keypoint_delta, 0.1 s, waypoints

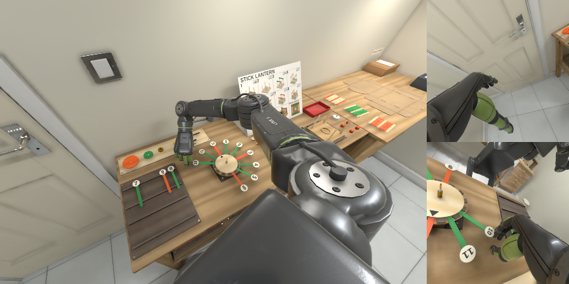R -103 579 415, -1 100 -6, -3 -6 -100, 18, tips 15 30 124, 24 63 125, 7 64 125, -10 40 67, -22 39 60. L -568 263 -174, 0 100 0, 66 0 -75, 96, tips 15 12 123, 21 -106 124, 4 -106 125, -13 -107 122, -28 -104 102. Base. Head -41 48. Camera 607, 0 74 67, 100 0 0

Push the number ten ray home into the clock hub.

R511502500502499505502499496t500500500i501503500m500500500r500500499l500500500 L500500500500500500500500500 B500500500 E502500
